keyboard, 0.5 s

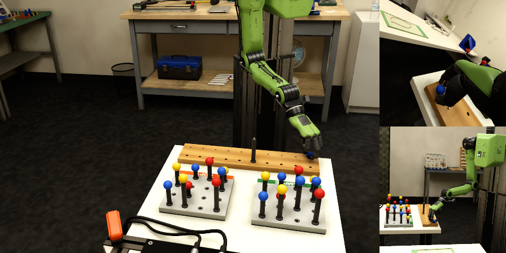R 389 702 1093, 6 99 -14, 37 -15 -92, 32, tips 15 23 124, 24 70 125, 7 70 125, -10 40 66. Camera 742, -2 47 88, 100 5 0

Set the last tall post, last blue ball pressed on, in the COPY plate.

> x26 thumb 0 11 0 index 0 -8 0 middle 0 -7 0
